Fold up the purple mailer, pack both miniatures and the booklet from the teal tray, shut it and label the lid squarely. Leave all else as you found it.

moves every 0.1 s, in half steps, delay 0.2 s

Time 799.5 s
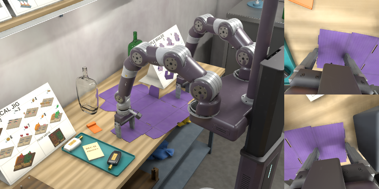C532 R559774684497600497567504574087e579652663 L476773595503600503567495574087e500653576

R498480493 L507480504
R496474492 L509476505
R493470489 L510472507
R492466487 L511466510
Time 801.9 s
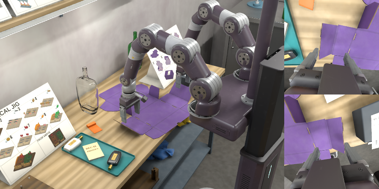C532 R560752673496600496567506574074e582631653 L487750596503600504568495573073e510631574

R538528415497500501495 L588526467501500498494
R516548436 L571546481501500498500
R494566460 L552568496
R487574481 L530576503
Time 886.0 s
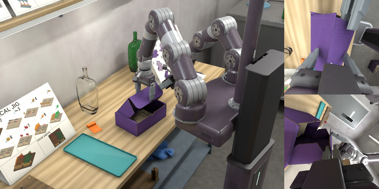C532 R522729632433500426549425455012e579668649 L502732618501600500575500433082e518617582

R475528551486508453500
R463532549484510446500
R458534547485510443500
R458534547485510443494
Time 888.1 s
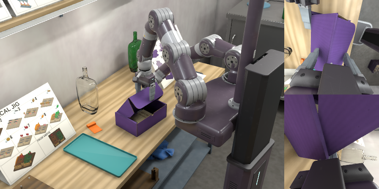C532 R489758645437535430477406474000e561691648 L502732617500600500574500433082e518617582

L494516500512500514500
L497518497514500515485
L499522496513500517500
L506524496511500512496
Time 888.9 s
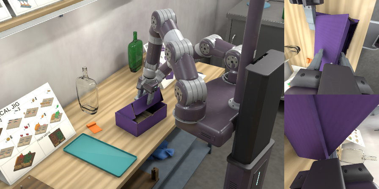C532 R489758645437534430477406474000e561691648 L502739617484598514572522434055e521620583

L513524487496500494500
L516524484491500489504
L519528479488500486500
L523532474486500485522
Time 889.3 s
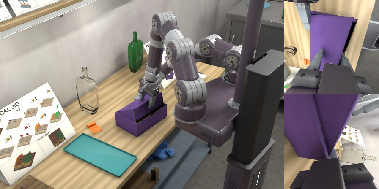C532 R489758645437535430477406474000e561691648 L504743616486598513573519434056e520622586

L519530474484500484500
L511526485486500485500
L507524492493500489500
L504522493
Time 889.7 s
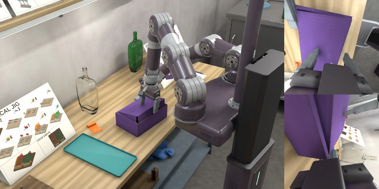C532 R489758645437534430477406474000e561691648 L507749612496600503574505433083e518627589

L504518495
L503514497498500499500
hold
hold
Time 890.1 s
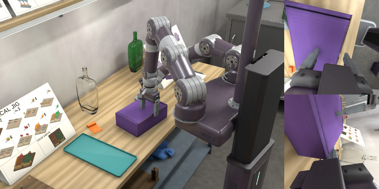C532 R489758645437534430477406474000e561691648 L508753612499600501574501432082e517630590

hold
R510482520500502500500 L501482496
R522464543500504500500 L500458494497500497491
R538444552 L494446487498500499500
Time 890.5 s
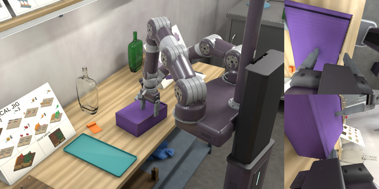C532 R490757647437534430477406474000e561690649 L508752612499600501574501432082e517629590

R552432554 L485450476502500501481
R558432556500504500500e540452527 L476458465503500503500e494480479
R563444558500510500510 L468464456503500503482e483466463
R570464564499522502507 L463466452503500503500
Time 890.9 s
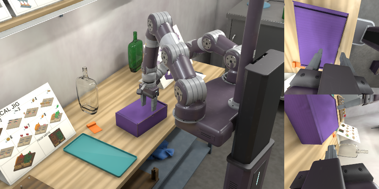C532 R498745658435534432477406475000e568679655 L505742608499600502574502432055e516620583

R575480568499534504500 L460468449503500505481
R580488570498540506500 L460468449504500506500
R582490571498540506508 L461468450504500506482
R584492573499540504500 L461466450503500505500
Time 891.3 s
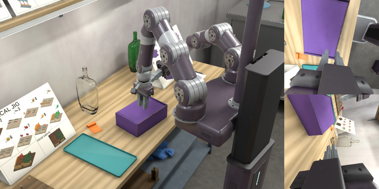C532 R514738673422532446474405480004e582670660 L497736598496600504573506432018e512612573

R582492572499540504506 L463470452503500505500
R584492573501542504500 L476482469
R584492573501542504504 L491494489
R585492576499542504500
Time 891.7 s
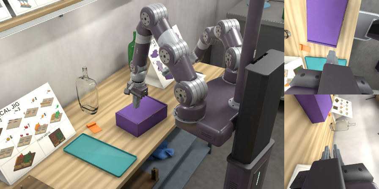C532 R534736691407528476473404490015e597667662 L489729588493599508573511433000e510607564

R585492576499542504504
R586490574501542504500
R586490572501542504503
R589490575498544506500
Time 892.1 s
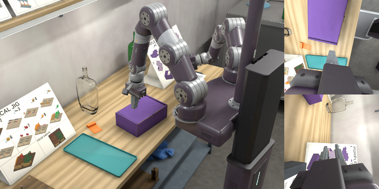C532 R550735706403526502474403498023e609665662 L489729588492599507573510433000e510607564

R589490575498544506504
R589492575501544504500
R583492569501540504500
R552494542499524502500
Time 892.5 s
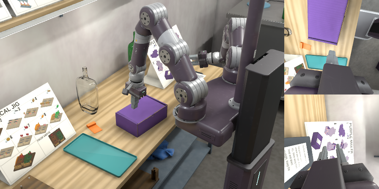C532 R572733725409522536480402507030e619666661 L489729588492599507573511433000e510607564

R517496514500510500500
R502498501
hold
hold
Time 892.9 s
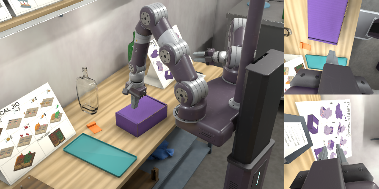C532 R579733730414521546482402510030e622666661 L489729588492599507573511433000e510607564

hold
L501496496
L502496494
L500498494
hold
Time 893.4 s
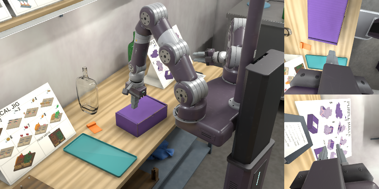C532 R579733730414521546482402510030e622666661 L489729588492599507573510433000e510607564

hold
hold
B495504497
B484513492
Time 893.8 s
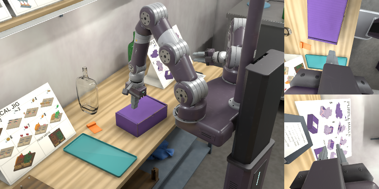C532 R579733730414521546482402510030e622666661 L489729588492599507573510433000e510607564

B472523486
B464530481
B461533479
B462532480
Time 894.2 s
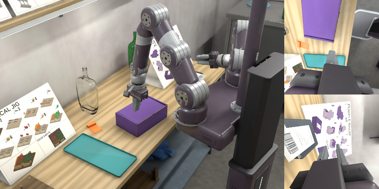C532 R588733717416521549482402510030e628665646 L492729578493599507571511430000e512607553

B468526483
B479516489
hold
hold
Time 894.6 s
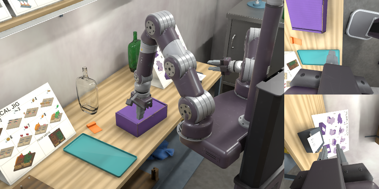C532 R599732698418520554483402511030e635666627 L496728564493599508567511427000e515607540

hold
hold
hold
hold
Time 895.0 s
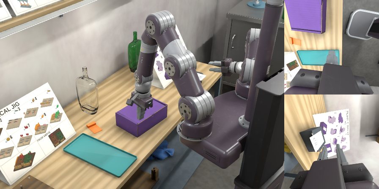C532 R599733700418521554482402512030e635666626 L496729566493599507567510426000e515607540

hold
hold
hold
hold
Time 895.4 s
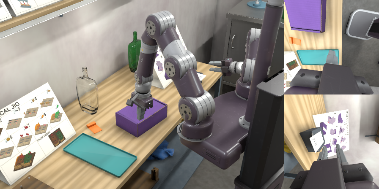C532 R599733699418521554482402511030e635666626 L496729565493599508567511426000e515607540

R502534501
R503570505500498500500
R498574508
R494560506500500500497
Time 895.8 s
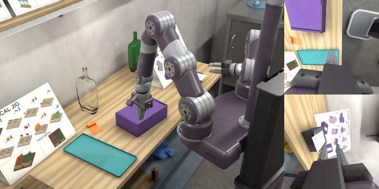C532 R599741700418521553482402511030e635674628 L496729565493599508567511426000e515607539

R488548505
R484538505
R477524512
R474512517500502500497
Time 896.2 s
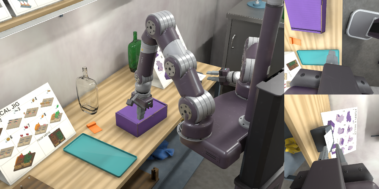C532 R596752702417521552483402511027e634687628 L496729565493599508567511426000e515607539

R472506516
R472504514
R482500509
hold
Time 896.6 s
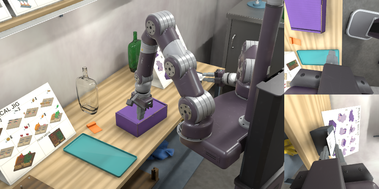C532 R590755706417521552483402511024e630691630 L496729565493599508567510426000e515607539

hold
hold
hold
R501498498500500500476
hold
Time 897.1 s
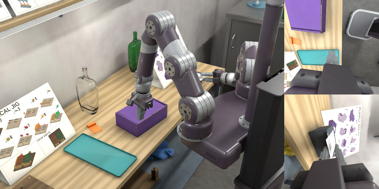C532 R590755706418521553483402512022e630691630 L496729565493599508567510426000e515607539

hold
hold
R499490497
R501480496
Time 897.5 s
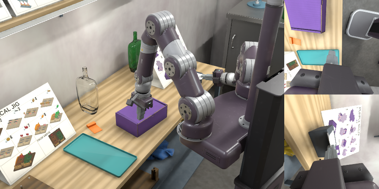C532 R590755706418521553483402512000e630691630 L496729565493599508567510426000e515607539

R504472493
R509470490
R514470488
R514470488
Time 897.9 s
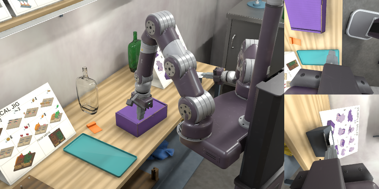C532 R591750705418521553483402512000e630686630 L496729565493599508567510426000e515607539

R517464487
R524454483
R524448476
R517448472
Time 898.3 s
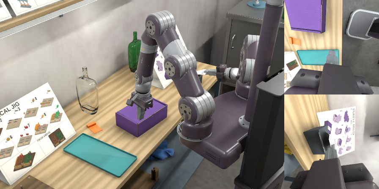C532 R596741702418521553483402512000e633677629 L496729565493599508567510426000e515607539

R499458464
R471472453500500500500
R446484445500502500500
R434494439500502500500
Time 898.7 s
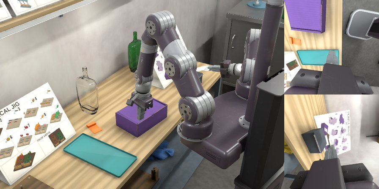C532 R595734695418521554483402512000e633665625 L496729565493599508567510426000e515607539

R428498437500502500500
R427500434500502500500
R427500434500502500500
R427500434500502500500
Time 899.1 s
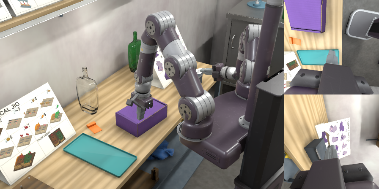C532 R578734680420522556482402513000e624658621 L496729565493599508567510426000e515607540

R427500434500502500500
R428498437500502500500
R428498435500502500500
R428500435500502500500
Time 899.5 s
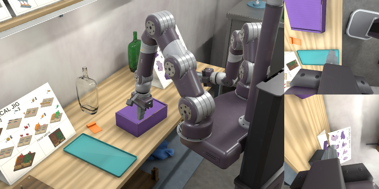C532 R564734668422523558482403514000e612655615 L496729565493599508567510426000e515607540

R428500435500504500500e434496477 Le500500500
R428498437e427498479
R428498437499502502500e424498476 Le497498503
R428500435499504502500e424500463
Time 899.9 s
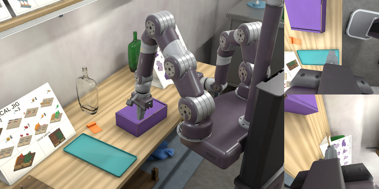C532 R546734653424523561482403514000e597653610 L496729565493599508567511426000e515607540

R428500435e427502453 Le500500500
R428498435500502500500
R430498436500504500500
R430498436
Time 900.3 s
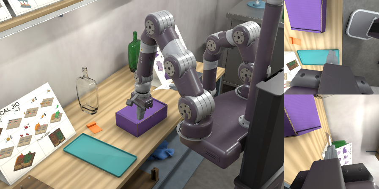C532 R532735641425523562482403515000e581653600 L496729565493599508567510426000e515607540

R430500438500502500500
R430500438498504499500
R430500436
R430500436500502500500
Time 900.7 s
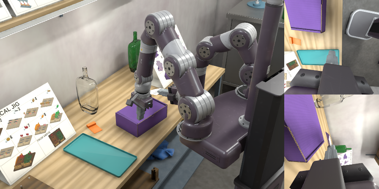C532 R515735626428524565482403516000e568653585 L496729565493599508567510426000e515607540

R447500449500502500500
R476498476
hold
hold
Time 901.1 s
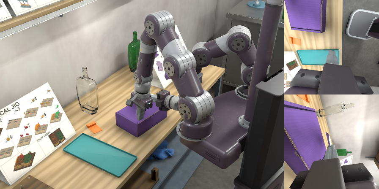C532 R505735617429524566482403516000e562654575 L495729565493599508567510426000e515607540

hold
hold
R502498501
R504498501
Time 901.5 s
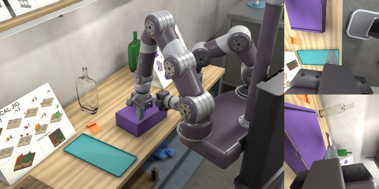C532 R506735618428524565482403516000e562654576 L496729565493599508567510426000e515607540

R504498501
hold
hold
R506518500500502500500 L484500543501496503500
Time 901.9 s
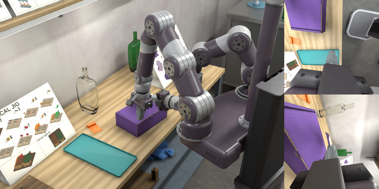C532 R506735618428524565482403516000e562654576 L496729565493599508567510426000e515607540

R508536501 L467502588503494503500
R508536501 L462504605503494503500
R509530497 L463504608504492506500
R511526493 L468504605506492506500
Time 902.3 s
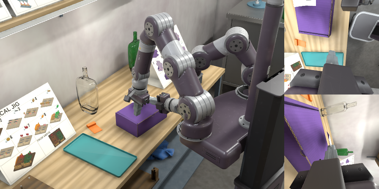C532 R507742618429524566482403516000e561660576 L489730583491599509570513430000e514612546

R509522490 L475504605506494506500
R507522492 L487508605505496504500
R506522494 L497512606
R505514497 L512516607
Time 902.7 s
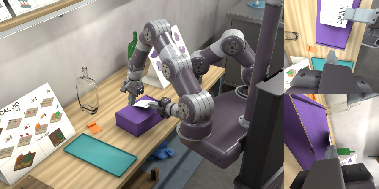C532 R508748617429524566482403516000e560665576 L485731606488599511572517433000e514623556

L520516607
L524516609
L523520600
L516534562
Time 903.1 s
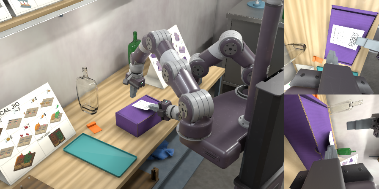C532 R509749617429524566482403516000e560667575 L489735630488599511572516433000e517639567

L508548520
L504552499
L501550496
L501540498
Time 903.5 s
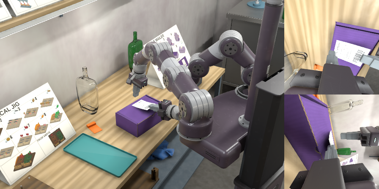C532 R509749617429524566482403516000e560667575 L490744635488599511572517433000e518652572

L503530499
R501498498 L503520499
L501514498
L501510498
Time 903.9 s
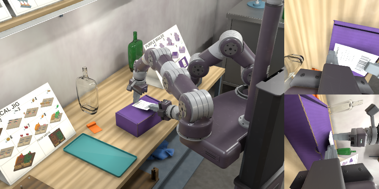C532 R509749617429524566482403516000e560667575 L490752635488599512572517433000e518658573

hold
hold
R503494497498500499512 L501508498
R506492496 L501506498
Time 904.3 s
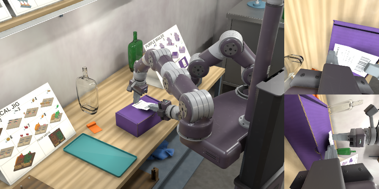C532 R509749617429524566482403516000e560667576 L490752635487598512572517433000e518658573

R515490486
R524490478
R533496471
R536502465502500501496
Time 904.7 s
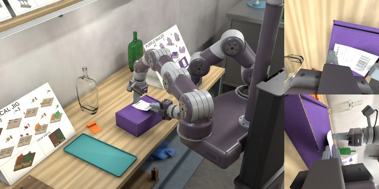C532 R513747613429525566482403517012e561664574 L490752635487598512572517433000e518658573

R528518473
R518536483500500500490
R506544494
R497544503
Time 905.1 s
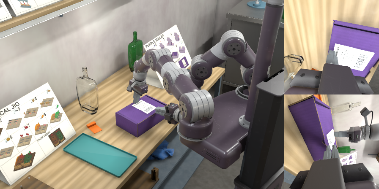C532 R518752608429524566482403516000e561668569 L490752635487598512572518433000e518658573

R493528508
R491512510 L503506497
R494502506 L512506489
L524508478498498499500
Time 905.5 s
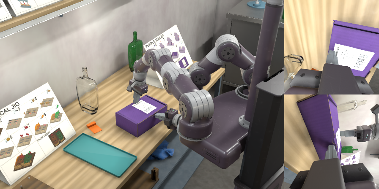C532 R517758610429524566482403516000e561675570 L490752635487598512572518433000e518658573

L533508471
L533508469497500497500
R497500501 L533508469
L533508471
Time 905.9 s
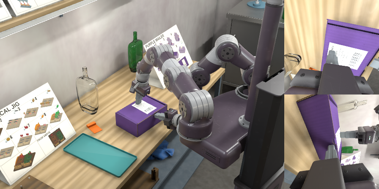C532 R516758610429524566482403516000e561675571 L495752630487598512573518434000e520652573

L533508471
L533508469497500497500
L531508468
L531508468495500496500
